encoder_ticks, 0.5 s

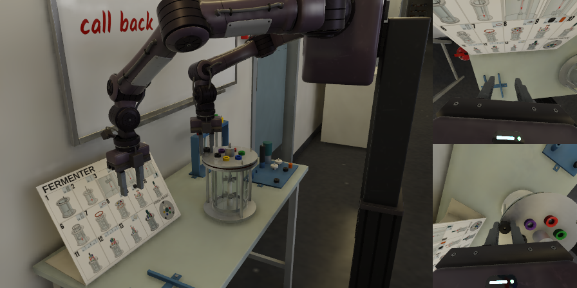R joints 69 11 -95 70 -75 -16 28, 481 -16 234, 0 0 -100, -87 -50 0, 24. L joints 88 43 -124 71 -55 9 -76, 537 349 239, 0 0 -100, -29 -96 0, 44. Torso joints 940. Base. Camera -51 1050 691, 39 -85 -34, -91 -41 -2
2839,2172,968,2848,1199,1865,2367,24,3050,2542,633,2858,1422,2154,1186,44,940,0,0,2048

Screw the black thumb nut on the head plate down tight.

2840,2167,962,2844,1199,1867,2710,0,3049,2541,633,2857,1423,2154,1187,44,941,0,0,2048
